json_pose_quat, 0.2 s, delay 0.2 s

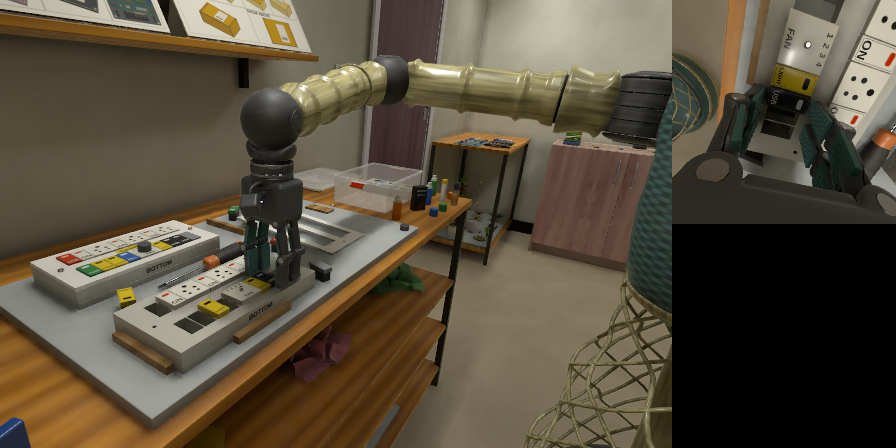R 777 -199 849, 0 0 -100, 68 -73 0, 51. Base. Camera 841 388 1138, -26 -91 -34, -97 25 5
{"arm": {"position": [0.777, -0.199, 0.849], "rotation": [0.001, 0.931, 0.365, -0.001], "gripper": 0.051}, "base": [0.000, 0.000, 0.000]}

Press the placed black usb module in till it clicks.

{"arm": {"position": [0.777, -0.199, 0.861], "rotation": [0.001, 0.931, 0.366, -0.002], "gripper": 0.048}}
